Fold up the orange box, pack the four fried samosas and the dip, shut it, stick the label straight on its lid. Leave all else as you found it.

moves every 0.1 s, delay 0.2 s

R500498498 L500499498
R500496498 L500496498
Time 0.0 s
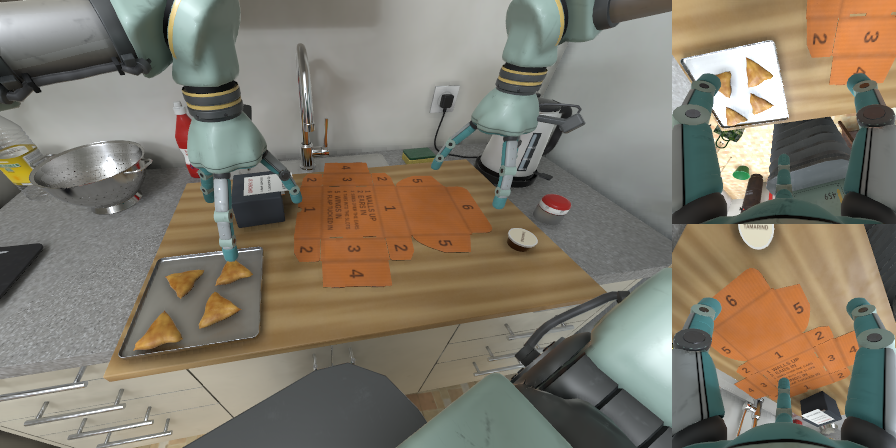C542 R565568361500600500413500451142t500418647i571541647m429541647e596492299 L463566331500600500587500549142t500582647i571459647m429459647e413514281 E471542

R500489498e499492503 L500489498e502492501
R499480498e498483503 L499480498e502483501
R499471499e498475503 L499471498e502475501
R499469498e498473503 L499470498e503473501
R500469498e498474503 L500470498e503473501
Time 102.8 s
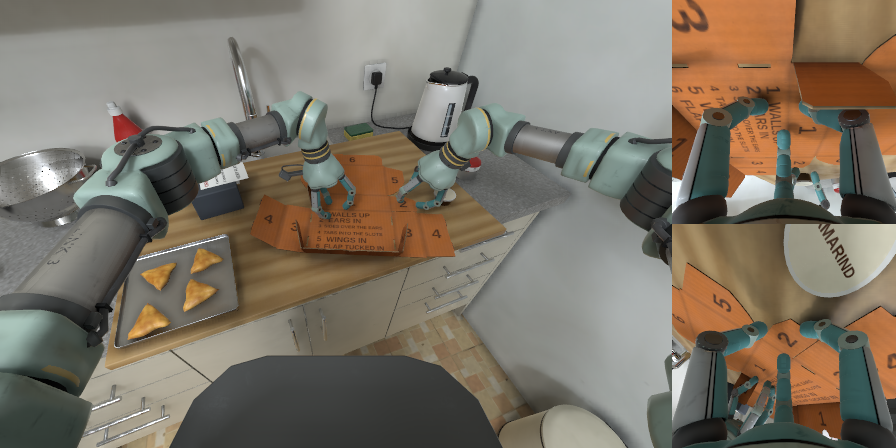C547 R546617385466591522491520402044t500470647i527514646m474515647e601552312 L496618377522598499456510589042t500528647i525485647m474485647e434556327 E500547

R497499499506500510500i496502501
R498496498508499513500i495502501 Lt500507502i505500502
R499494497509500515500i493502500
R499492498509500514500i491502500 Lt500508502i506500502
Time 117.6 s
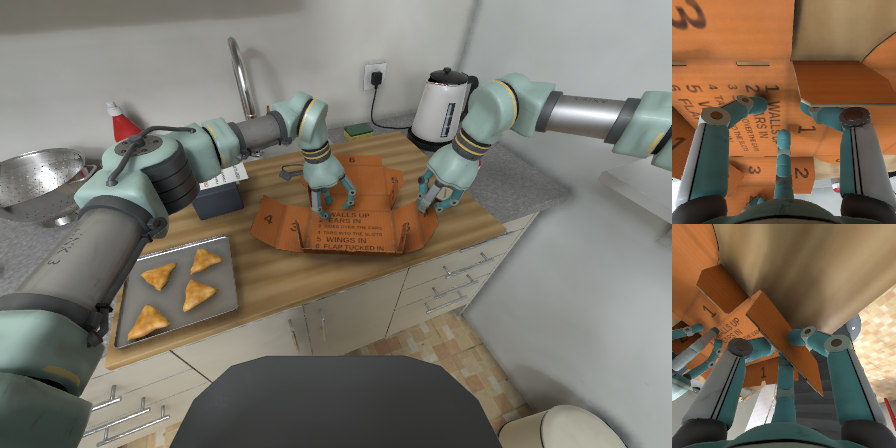C547 R546603361472596504534514407001t500493646i511507644m497504646e607537305 L496618377522598499456510589044t500530647i526485647m474485647e434556326 E500547

Rt500492501i506503502 Lt500501500
Ri502501501
hold
hold
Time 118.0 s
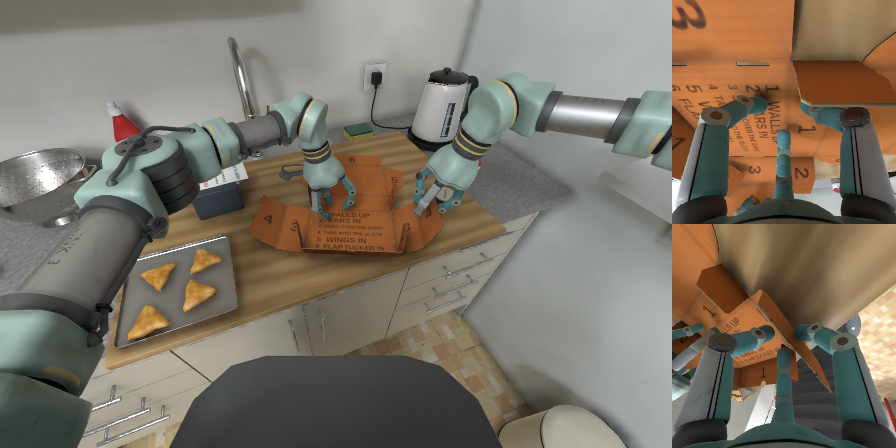C547 R546603361472596504534514407027t500479647i519511646m482510646e607537305 L496618377522598499456510589044t500530647i526485646m474485647e434556326 E500547

hold
R504480500 Li508503503
R506463504499502499500
R499459520496516497500
R486471537493531495500
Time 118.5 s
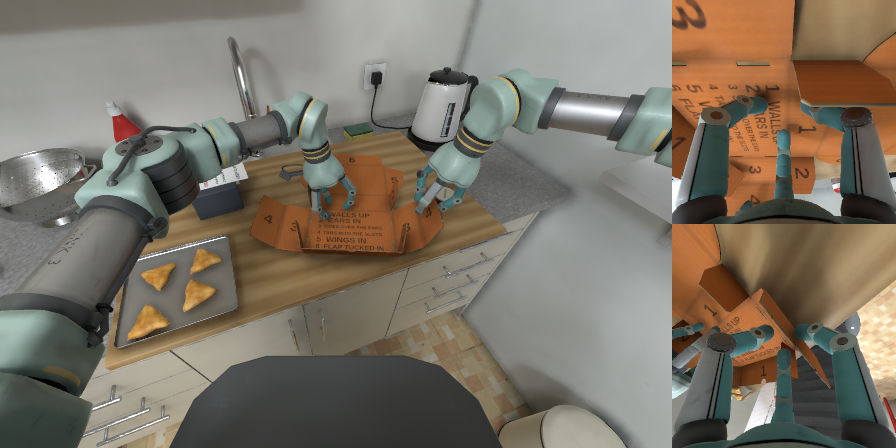C547 R547600361473596504534514407028t500478647i520511647m481511646e607536305 L496618377522598499456511589044t500530646i526485646m474485647e434556326 E500547

R475484551490542494500 Lt500500501
R471494555490545493500 L497509498
R474508549490544493500 L498498494i508501502
R479521538491541493500 L499487487
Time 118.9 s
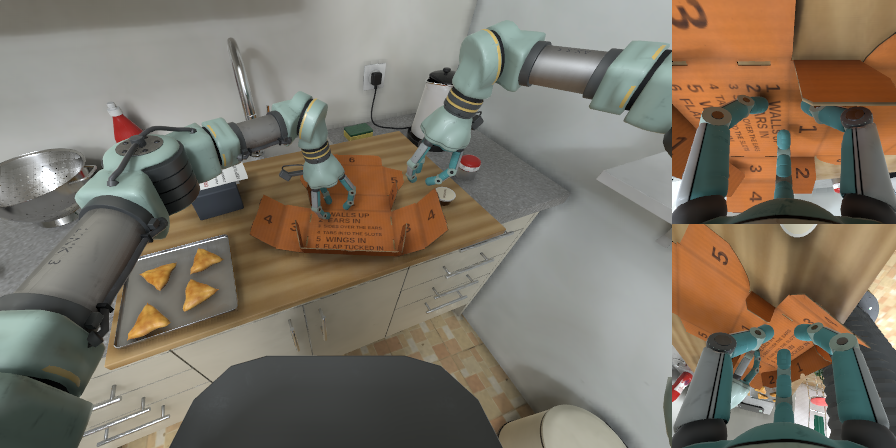C547 R543590375480598504497504400028t500478647i519511647m481511646e595529311 L496618377522598499456511589044t500530647i526486647m474485647e434556326 E500547

R488530522493532495500 L500483471
R494529507496521497500 L502485457i501499500
R499519498499511498500 L502498453t500499500i495498499
L503508462t500499499i493498498
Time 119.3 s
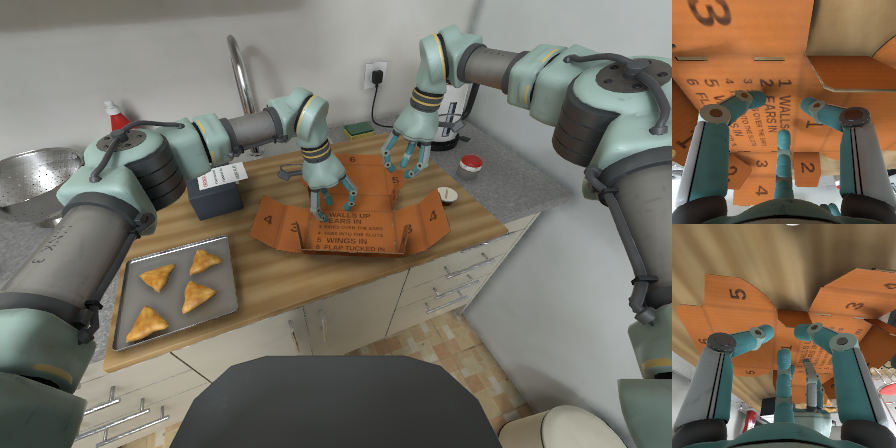C547 R537598386488599500452494413028t500478647i519511647m481511646e573533320 L496615370522598499456511589048t500531647i533487648m474485647e431554324 E500547

R501502497 L502516479
L501518492
L499513498
R500499499 L499509499
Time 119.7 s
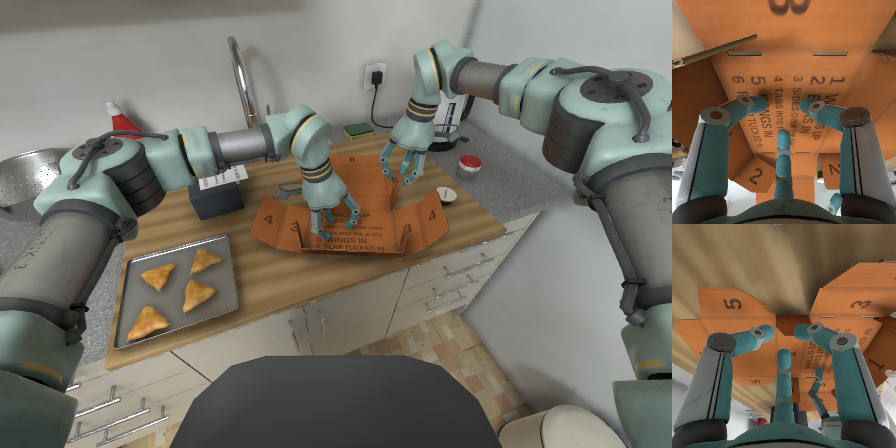C547 R536602387490599500446495416028t500478647i519511647m481511646e571536322 L497618359522598499456511589044t500529647i527485647m474485647e423556324 E500547

Lt500502501
hold
Li500501502
Lt500503502
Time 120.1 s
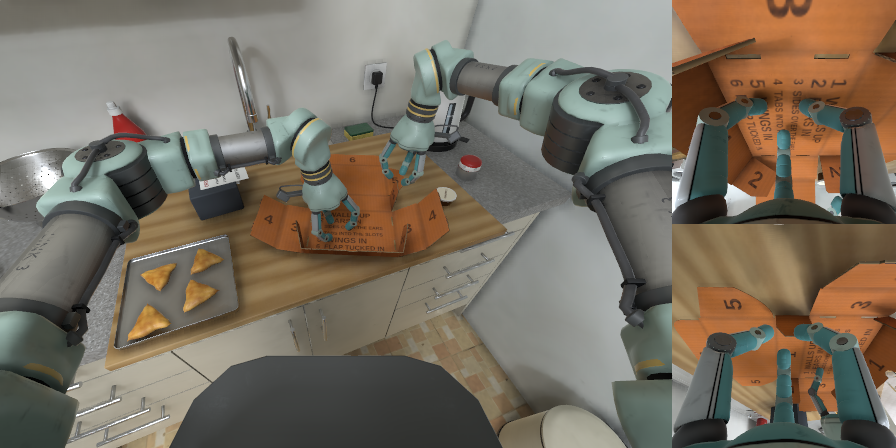C547 R537602387490599501446495416028t500478647i519511647m481511646e571536322 L497618359522598499456510589043t500528646i526484646m474485647e423557324 E500547

hold
Lt500504502i501501502
R500499498 Li501502502
hold
Lt500505502
Lt500505501
hold
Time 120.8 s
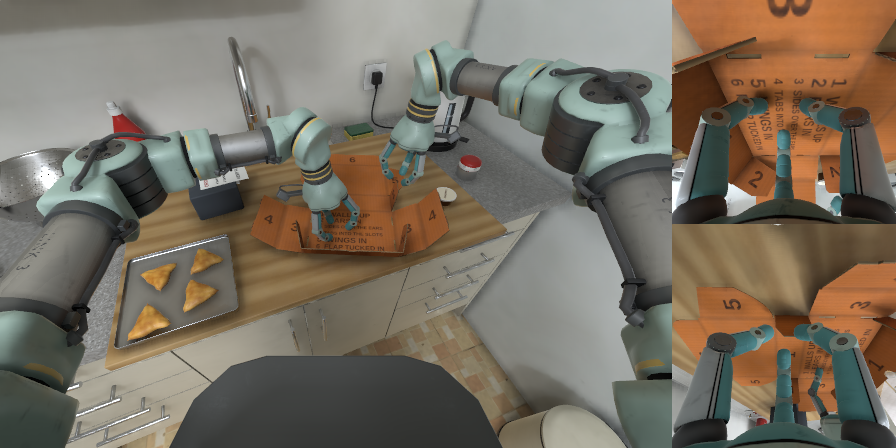C547 R537602387490599501446495416028t500478647i519511647m481511646e571536322 L497618359522598499456511589043t500529647i525485647m474485647e423557324 E500547

Li502501501
R499504499t500501500i499500500m501500500
R499511499
R498518499 Lt500505502
R498522499500500501500
R498522499
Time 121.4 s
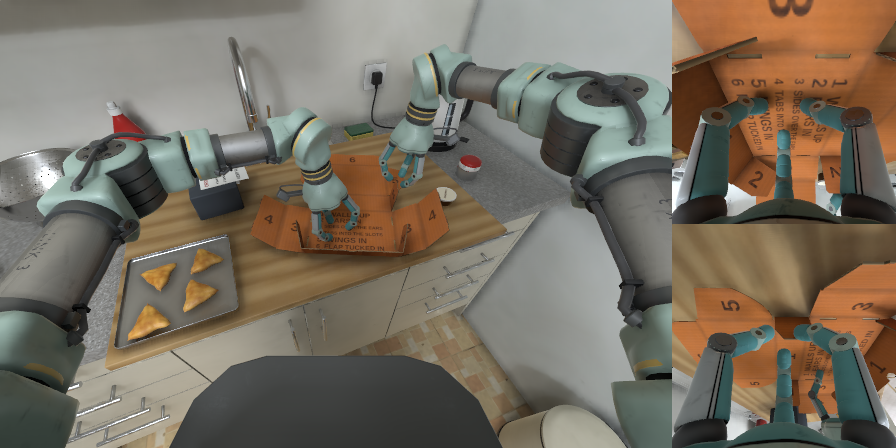C547 R536604387490599501446495416027t500479647i519511647m482511646e572537323 L497618359522598499456511589043t500529646i525485646m474485647e423557324 E500547

R498518499
R499512499 Li503501502
R499506499
hold
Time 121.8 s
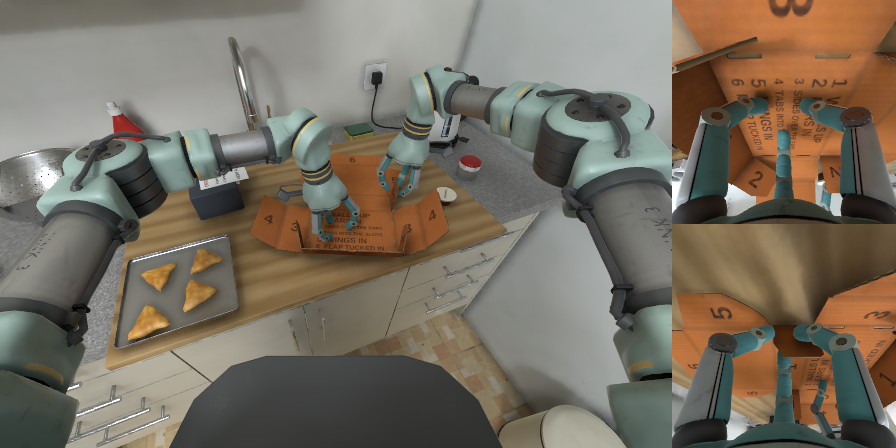C547 R536612387489599500446494416026t500479647i519511647m482511646e572542323 L497618359522598499456511589043t500529646i525485646m474485647e423557324 E500547

Lt500506502i503500502
hold
Li504500502
Rt500505500i495497500m504498500
hold
Rt500505500m504497500
Rt500505500i495497500m504497500
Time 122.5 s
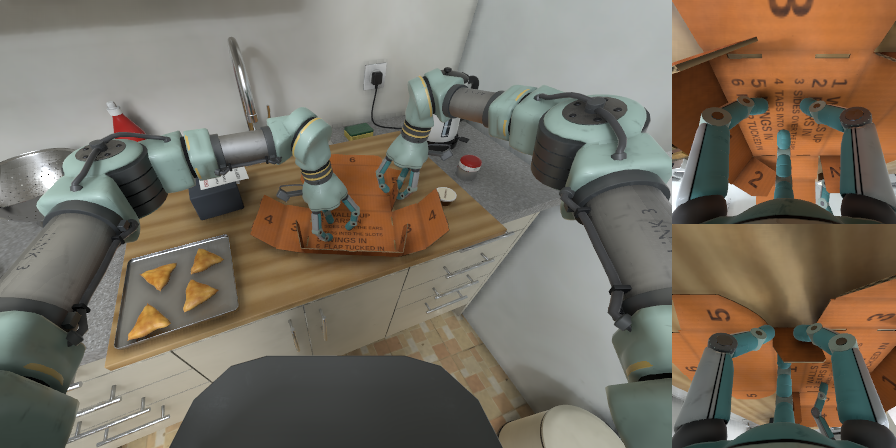C547 R536613387489599501446494416025t500480647i518511647m483510646e572543323 L497618359522598499456511589043t500529646i525485646m474485647e423557324 E500547

Rt500505500i495497500m504497500
Rt500505500i495497500m504498500 Lt500507502
Rt500505500i495497500m504498500 Li505500502
Rt500505500i495497500m504498500
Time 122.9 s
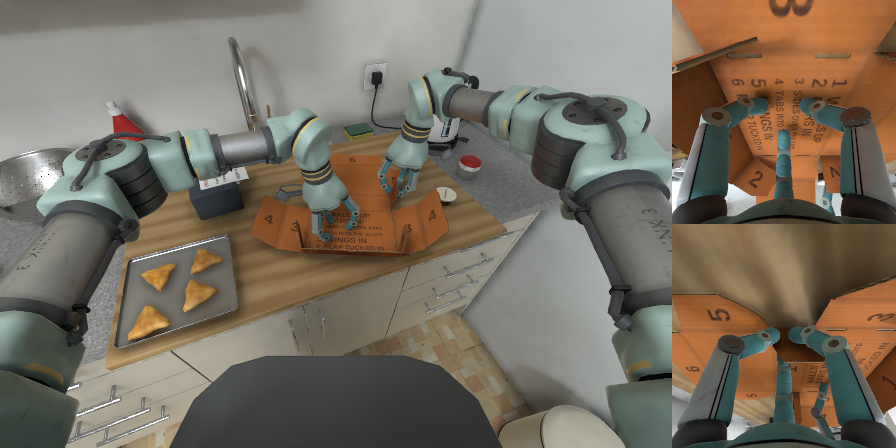C547 R536613387489599501446494416012t500487647i512507647m487507647e572543323 L497618359522598499456511589043t500529646i525485646m474485647e423557324 E500547

Rt500505500i495497500m504497500
Rt500502499i498499499m501499499
Rt500506496i491495494m508495495 Li505499502
Rt500511493i485491489m515491490
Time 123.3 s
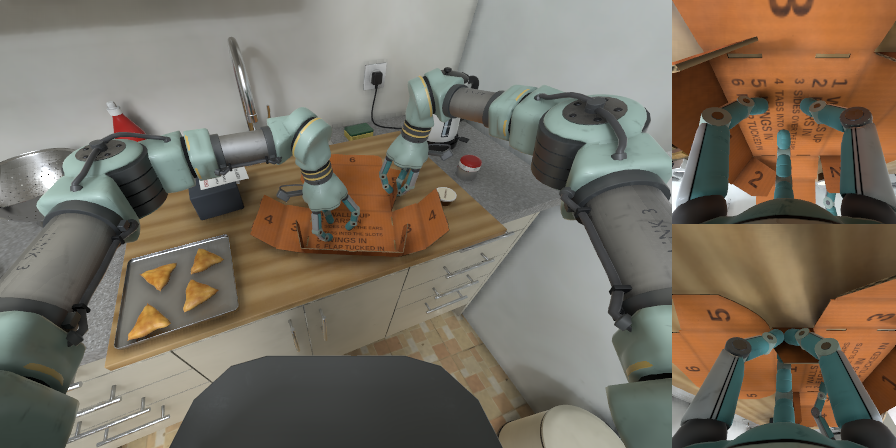C547 R536613387489599501446494416003t500491647i508504648m490506647e572543323 L497618359522598499456511589043t500530646i525485646m474485647e423557324 E500547

Rt500515491i481489486m519489487
hold
Li506499502
hold
Lt500507503
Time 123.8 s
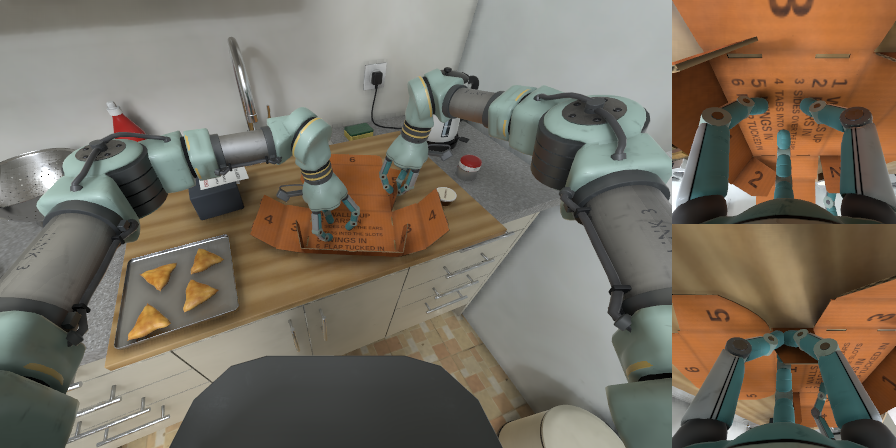C547 R536613387489599500446494416000t500493646i506503646m492505646e572543323 L497618359522598499456511589043t500530646i525485646m474485647e423557324 E500547

hold
Lt500508503
hold
R500497498501500499500
R499495497503500498500
R499492493506499497500 Lt500509502i507499502
R498488488510499496500
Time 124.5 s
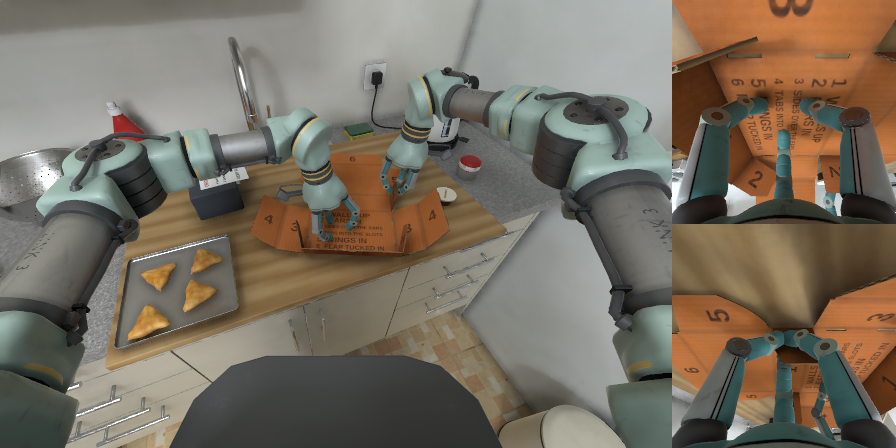C547 R536613387489599501446495416000t500493646i506503646m492505646e572543323 L497618359522598500456510589043t500529647i525485647m474485647e423557324 E500547

R498486483513499495500
R497486478515500495500
R496488473517501495500
R495490469520502495500 Lt500509502
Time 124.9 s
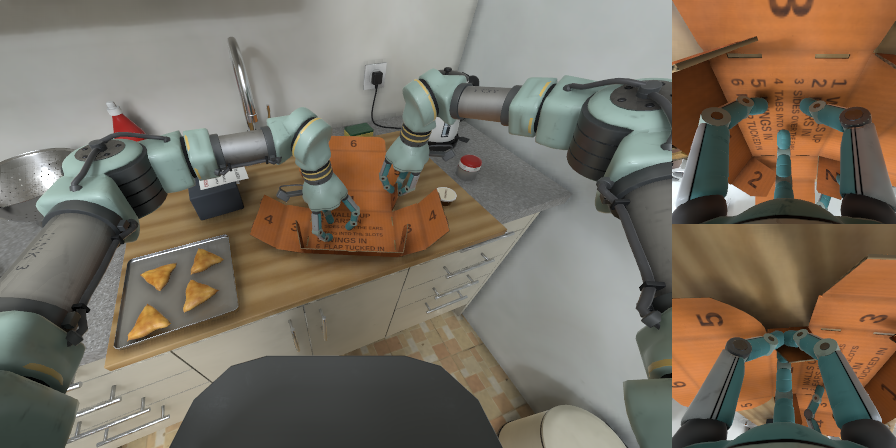C547 R535609383495599514447509416000t500493646i505503646m492505646e579538320 L497618359522598499456511589043t500529646i526485646m474485647e423557324 E500547

R495496468522503496500
R496503468523502497500e515492491
R496509471522501498500e510499495
R496512475520500499500e505506499
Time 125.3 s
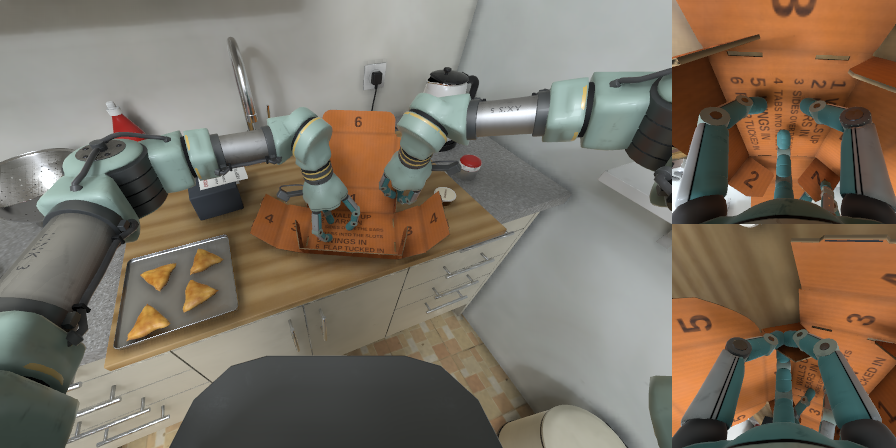C547 R534607374502592539446534423000t500493646i505503646m491504646e589531315 L497618359522598499456511589044t500530646i527484646m474485647e423557324 E500547

R497515480516500500500e501511502 Lt500508502
R498515486511500500500 Li505500502
R499513492506500499500
R499510497502500499500 Lt500507502i504499503
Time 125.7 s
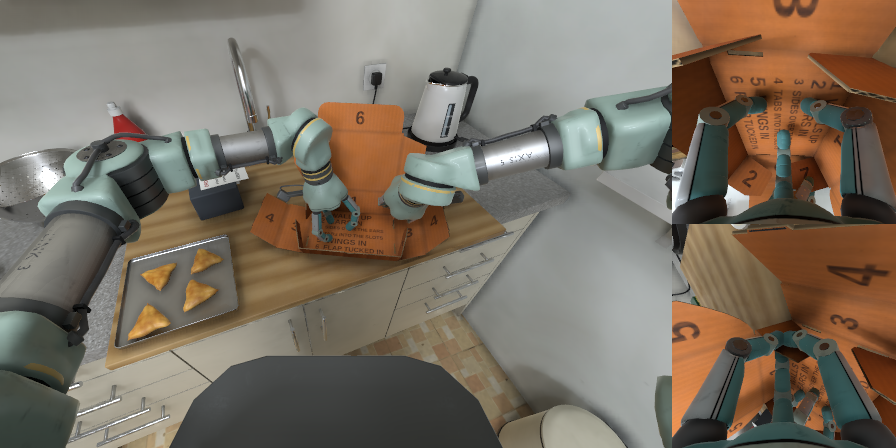C547 R533610367502579562446553434000t500493646i505502646m490503646e592531314 L497618359522598499456511589045t500530646i527485646m474485647e423557325 E500547

R500508499
Lt500506502
Li504499502
hold
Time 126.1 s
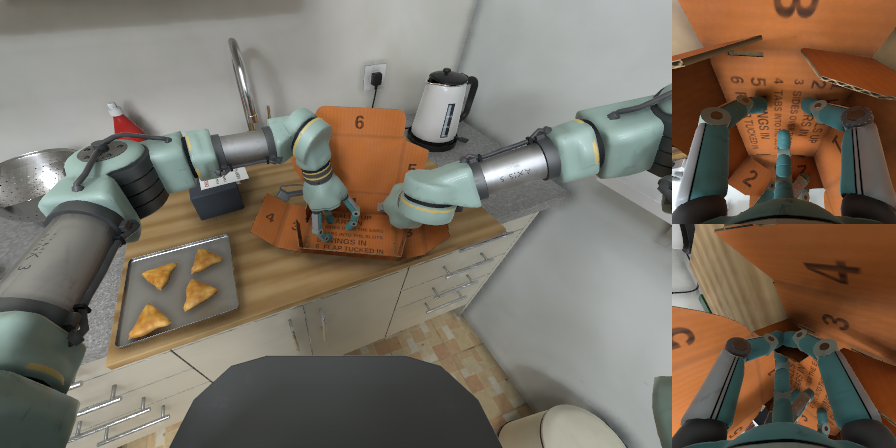C547 R533611365502576565447556437000t500493646i505503646m490502646e592533315 L497618360522598499456511589045t500531647i526485647m474485647e424557325 E500547

R501506500497500500500
R502505498495500500500 Lt500505502
R502504496493500500500 Lt500505501
R503503494493500500500 Li504500502
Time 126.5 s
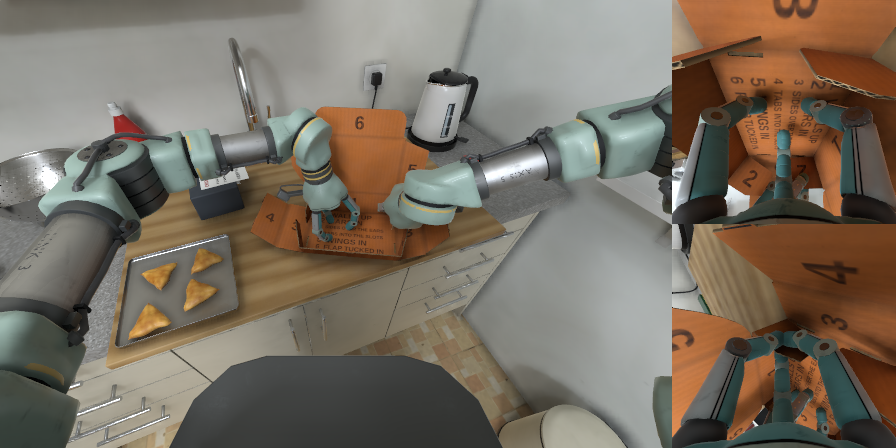C547 R533611365502576565446556436000t500493646i505503646m490502646e592533315 L497618360522598499456511589044t500530647i526485647m474485647e424557325 E500547

R502502495494500501500
R502501496
hold
Lt500506502
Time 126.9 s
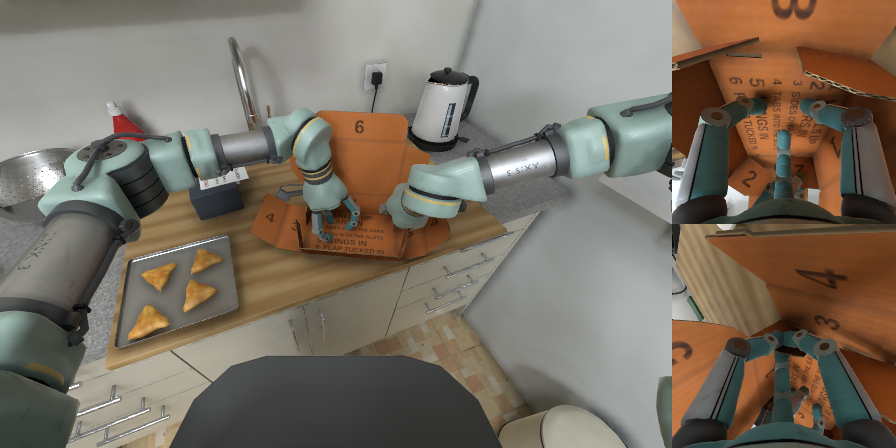C547 R534611363501580560446551433000t500493646i505503646m490502646e594532313 L497618359522598498456511589043t500529646i525484646m474485647e424557324 E500547

hold
Li505500502
hold
L499499499i505501502
L499483498i506501502
L498466498500500494500t500505502
R500501498 L497454497500501486500t500499500i500499500
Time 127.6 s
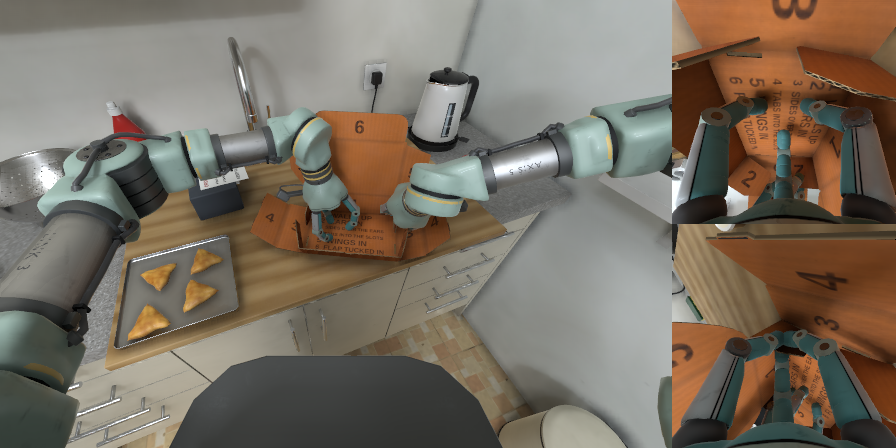C547 R534611363501580559446550432000t500493646i505503646m490502646e594532312 L497618359522598499456511589043t500530646i525485647m474485647e423557324 E500547

L491455494499502477500t500496499i496499499
L484461491498503471500
L474471489498503468500t500497499i497500499
L466482487498503466500
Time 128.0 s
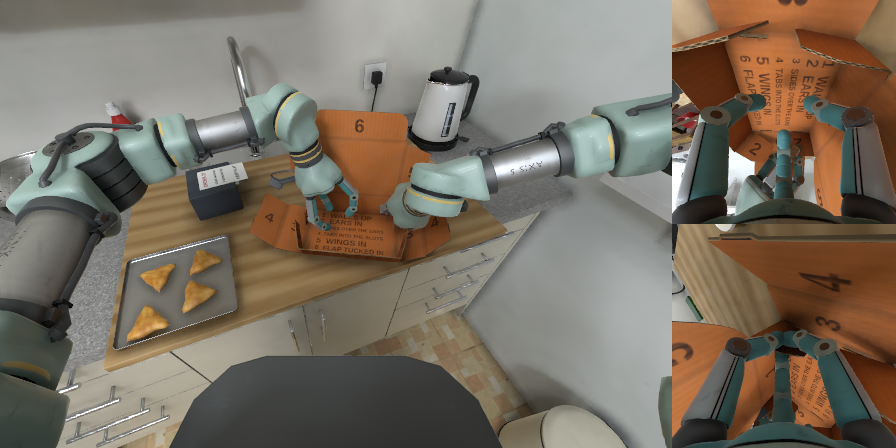C547 R534611362501581559446550432000t500493646i505503646m490502646e594532312 L496605358535594498459518590048t500533648i529485648m474485647e415554322 E500547

L464495487499502470500
L469506489499502479500
L480510493499501488500
hold
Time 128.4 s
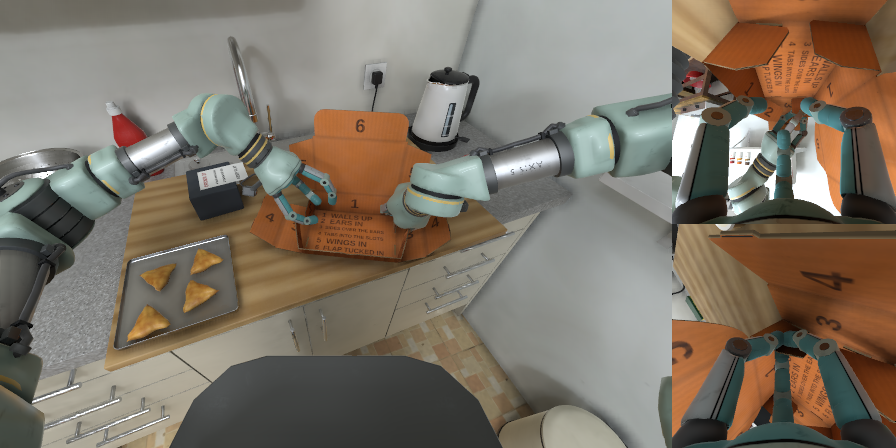C547 R534611362501581559446550432000t500493646i505503646m490502646e595532312 L487597354569572494473534590044t500530647i526485647m474485647e395567311 E500547

hold
hold
L501500499
hold
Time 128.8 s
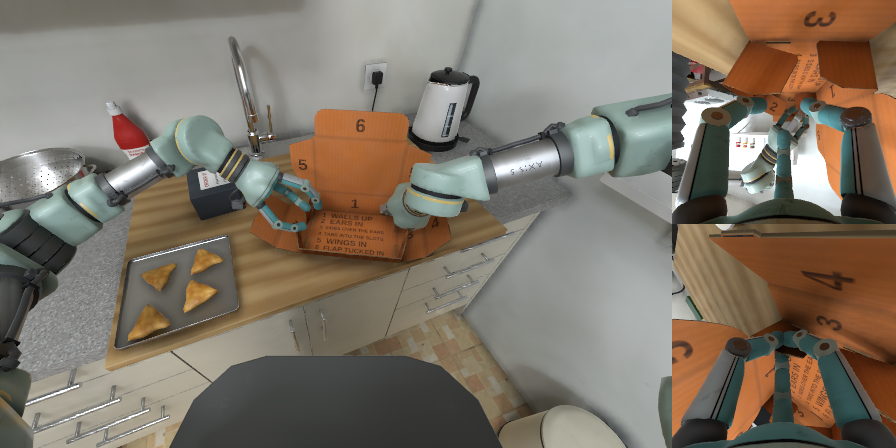C547 R534611362501581559446550432000t500493646i505503646m490502646e595532312 L482599353576564493477537590044t500530647i526485647m474485647e390573306 E500547

L500501498501501500500
L501504497501502500500
L502505498
L502504503500501500500
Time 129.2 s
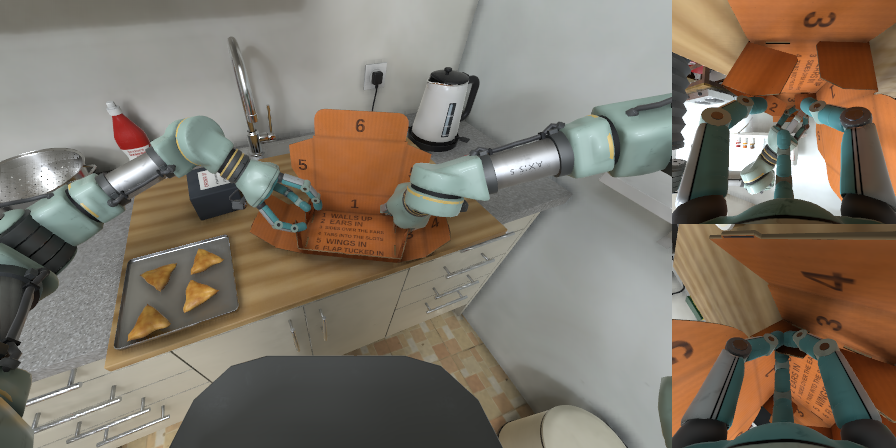C547 R534611362501581559446550432000t500493646i505503646m490502646e595532312 L482600353576564493477537590044t500530647i526485647m474485647e390573306 E500547

L502503507
L502502510
L502503510
L501503511
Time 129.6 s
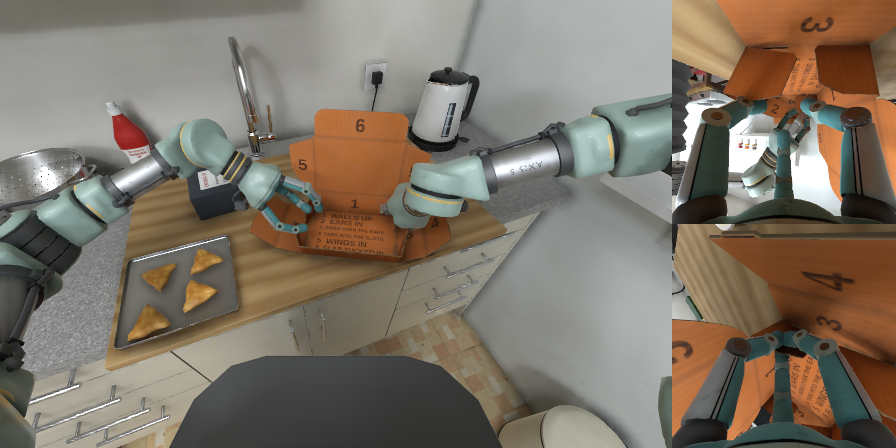C547 R534611362501581559446550432000t500493646i505503646m490502646e595532312 L482602354576564492479537591044t500530647i526484647m474485647e391574307 E500547

L502504510i501501500
L502504509
L501504507
L501504504i503502500
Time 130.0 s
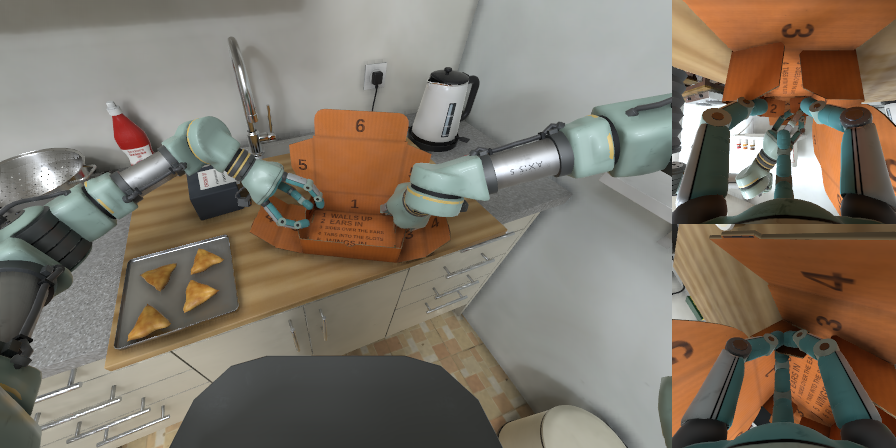C547 R534611362501581559446550432000t500493646i505503646m490502646e595532312 L483603358576564491479537591043t500530647i525484647m474485647e394574309 E500547

hold
Li504504500
L500502500
Li505505500
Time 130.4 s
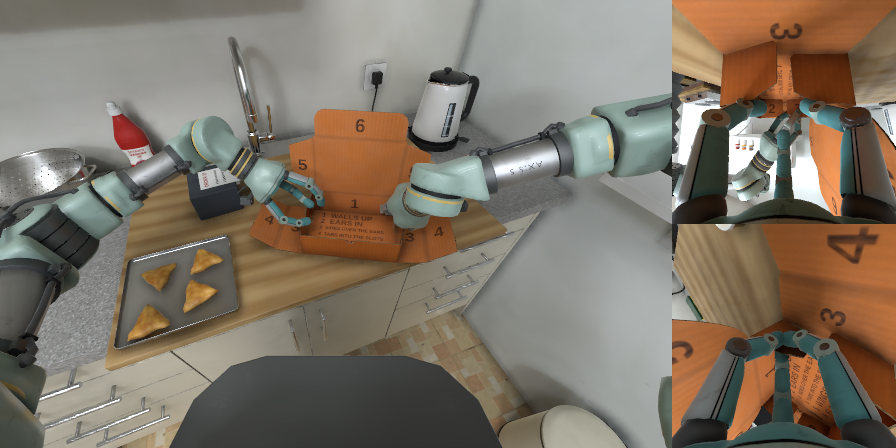C547 R534611362501581559446550432000t500493646i505503646m490502646e595532312 L483604360576564491479537591043t500529646i524483646m474485647e395574310 E500547

hold
Lt500502501i506505500
Li506505501
Li506505501
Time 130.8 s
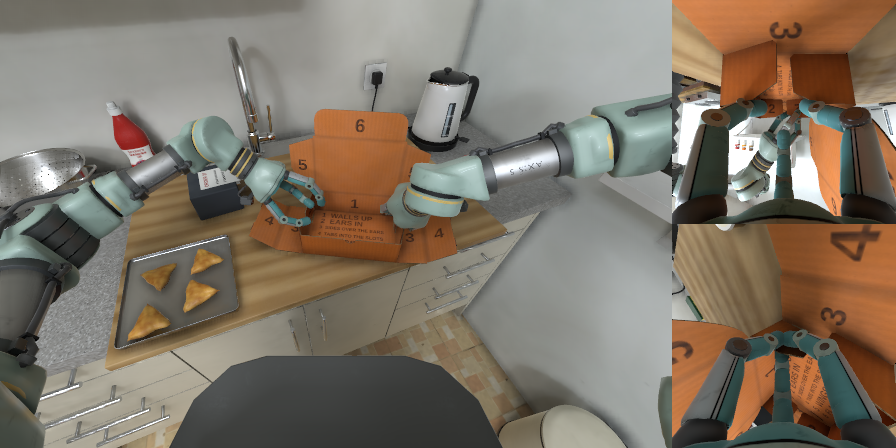C547 R534611362501581559446550432000t500493646i505503646m490502646e595532312 L483604360576565491479537590042t500529646i524483646m474485647e395574310 E500547

Lt500503501i507506501
hold
Lt500503500
hold
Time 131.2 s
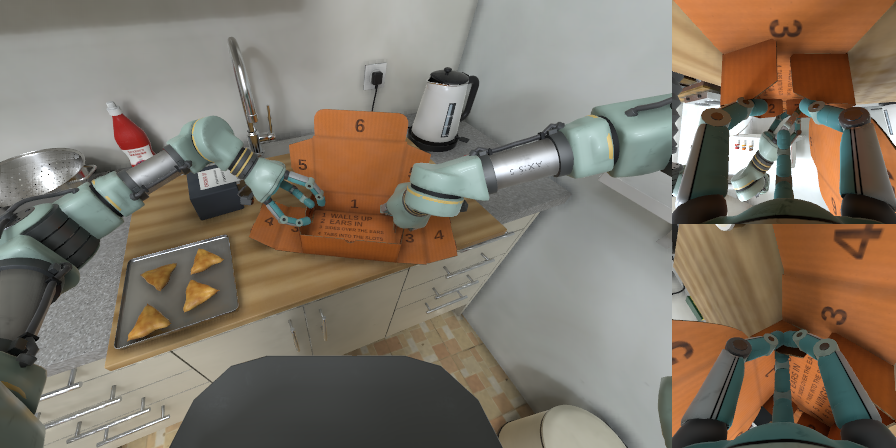C547 R534611362501581559446550432000t500493646i505503646m490502646e595532312 L483604360576565491479537590042t500529647i525484646m474485647e395574310 E500547

Li507505500
hold
hold
Li507505501
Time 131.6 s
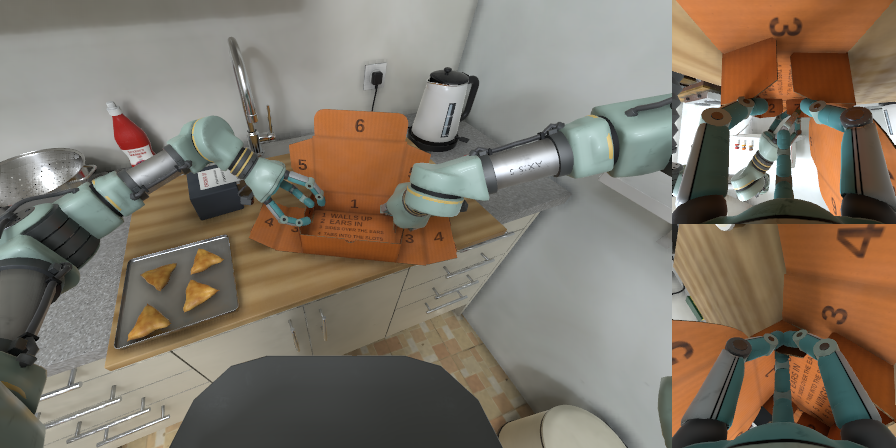C547 R534611362501581559446550432000t500493646i505503646m490502646e595532312 L483604360576565491479537590043t500530646i525485646m474485647e395574310 E500547

Lt500507501i511503501m497498500
R500503497 L500502501i512502501
R500503496 L501502502t500507501i512502501
R500504495 L501502502i511502500
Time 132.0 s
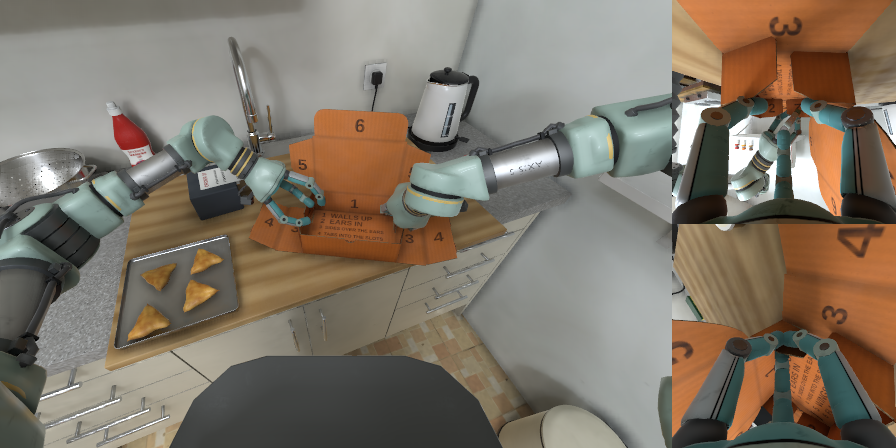C547 R534611363501581559446550432000t500493646i505503646m490502646e595532312 L483604360576565491479537590046t500532646i526485647m473484647e395574310 E500547

R500503496499500499500 Lt500499500i510503500m499500500
L500503500499500500500t500497499
L500504500497501500500
R501502498 L500504500496501500500i507504500
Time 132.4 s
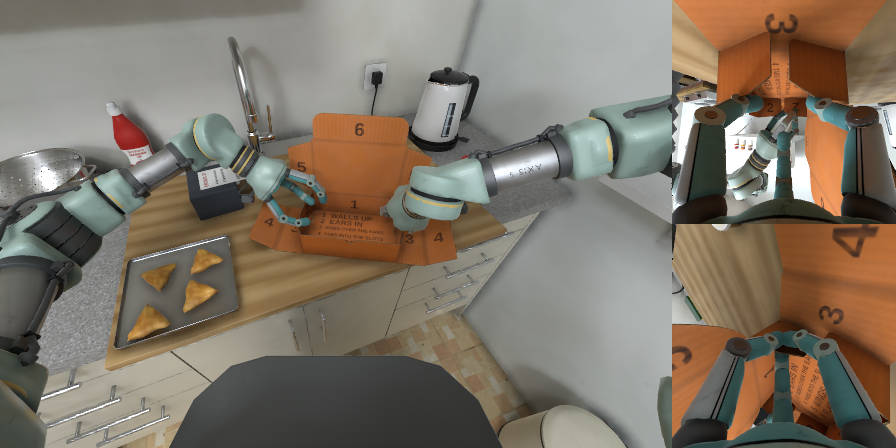C547 R534612361501581559446550432000t500493646i505503646m490502646e595532312 L484603361576565491479537590054t500537647i531482647m471483647e396573310 E500547

L500504500497500500500
hold
Li505505501
Lt500501501
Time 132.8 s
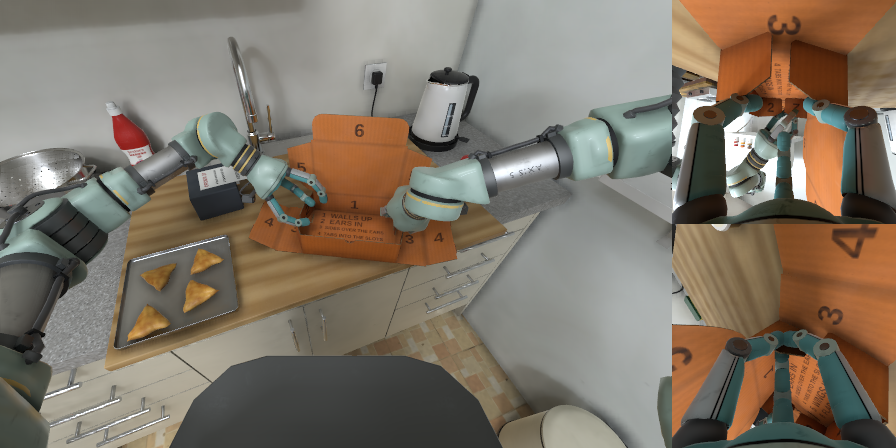C547 R534612361501581559446550432000t500493646i505503646m490502646e594532312 L484604361575564487479542588052t500533646i532482647m471483647e398573312 E500547

hold
Li504505500
R500502500t500512492i484491488m518493488 Lt500502501i503505500
Rt500505496i492496493m511497493
R500501499t500493500i505503499m499503499 Lt500502500
Rt500487501i512507501m493507501 Li502505499
Ri513508502m492508501
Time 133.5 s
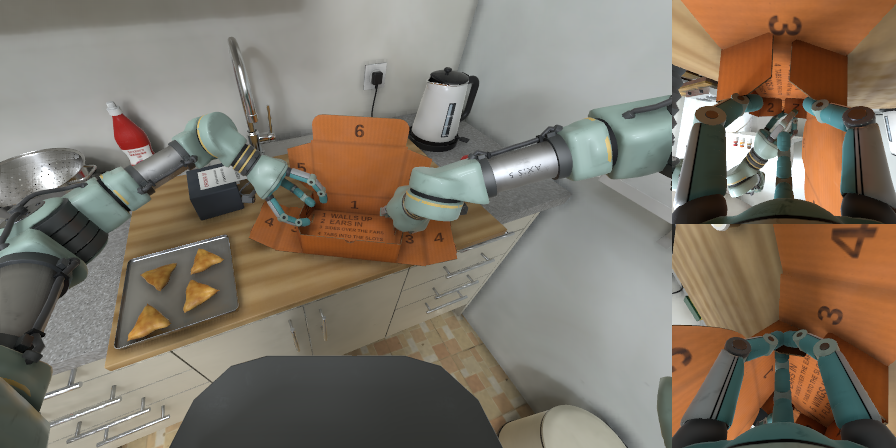C547 R534612361501581559446550432000t500493645i505503645m490503646e594532313 L484604361575565487479542588052t500533647i531483647m471483647e398573312 E500547

Rt500490501i511507502m493507501
Rt500497501i505503501m497503501 Li502505500
Ri501501500
Rm500499500
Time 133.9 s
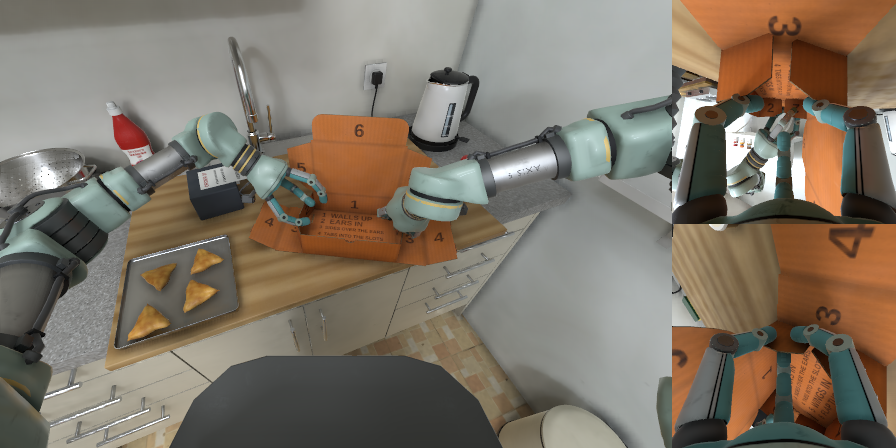C547 R534612361501581559446550432023t500480646i517509646m483510646e594532313 L484604361575565488479542588051t500533646i530483646m471483647e398573312 E500547

hold
Lt500502500
Lt500503501
hold
hold
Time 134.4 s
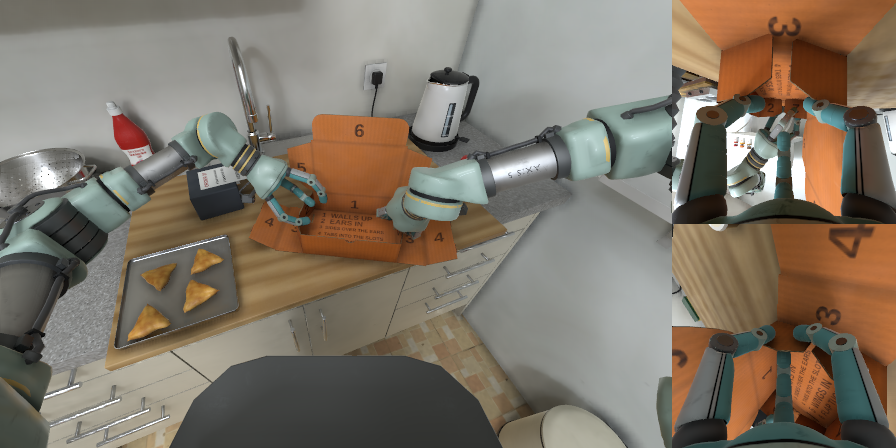C547 R534612361501581559446550432025t500480647i518511646m483510647e594533313 L484604361575565488479542588051t500534646i529484646m471483647e398573312 E500547

R501498492 Li503503501
R501497486
R499497481501500500500 Lt500502500i502502500
R495498482e496497502
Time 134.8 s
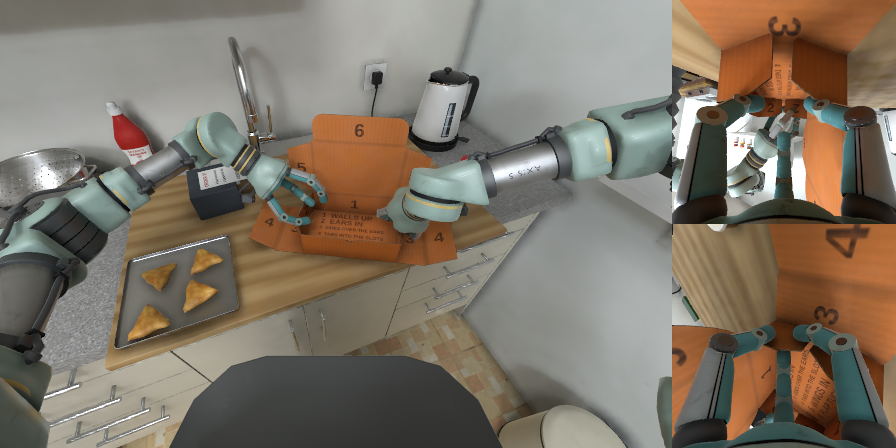C547 R534612360501581558446550432025t500480647i518511646m483510647e595532312 L484604361575565488479542588051t500534647i530484647m471483647e398573312 E500547

R493499487i499500500e494496503
R492499494 L500502498t500501500
R494498498i498501500
R497496499
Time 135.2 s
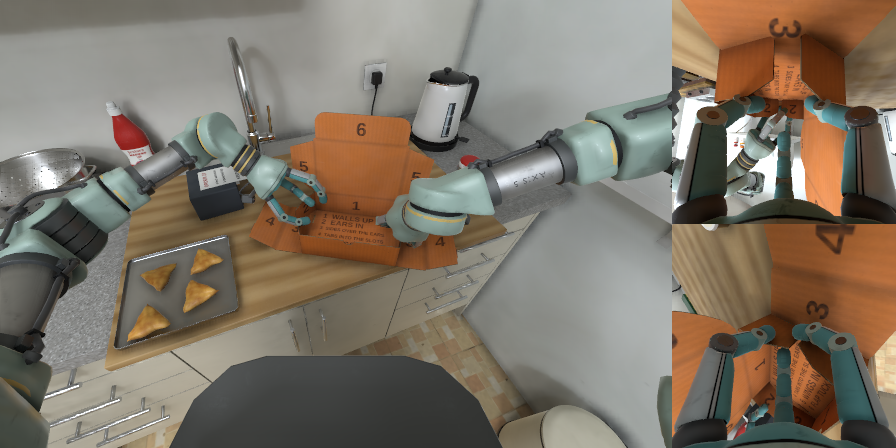C547 R532612354501580559446551432024t500480647i518509646m483510647e594531312 L484604361575565488479542588052t500535647i529484646m471483647e398573312 E500547

R502491499i498502500 Lt500500501i504502501
R505485499 Lt500499500
R506475499i500501500
R506467499499501502500i501500500 Li504502501
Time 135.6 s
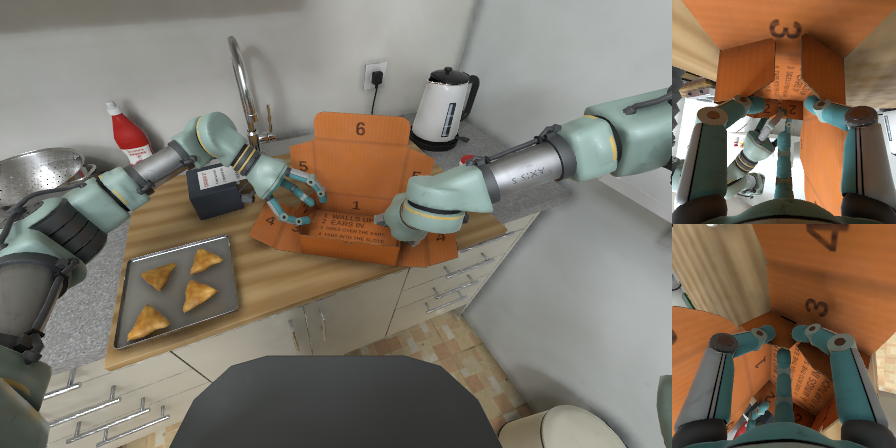C547 R532610354501581559446551432024t500480647i517510646m483510647e593530313 L484604361575565488479542588051t500535647i528484646m471483647e398573311 E500547

R513467498493507508500
R522472497487514515500e532494476 Li505501500
R531483497482521520500
R535493497479524523500
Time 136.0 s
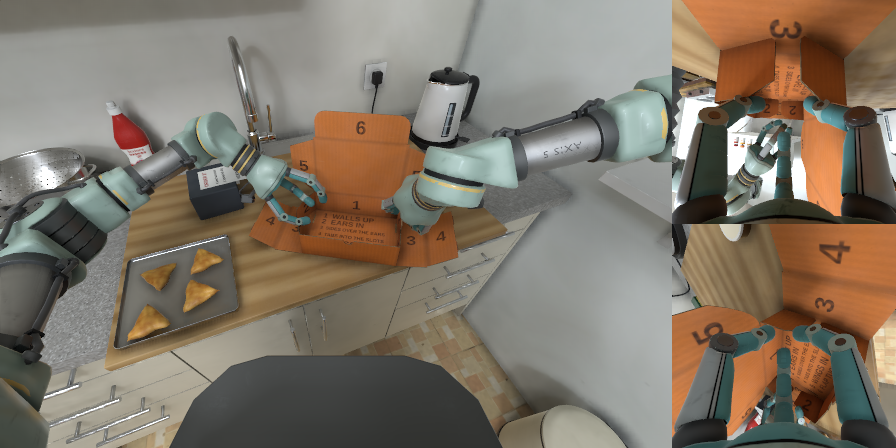C547 R536600354500583555440544433024t500480647i517510646m483510647e598525308 L484604361575564488479542588051t500534647i528484647m471483647e398573312 E500547

R537500497478525524500
R537502497478525525500
R536502497478525525500 Li505501501
R536503497477525525500
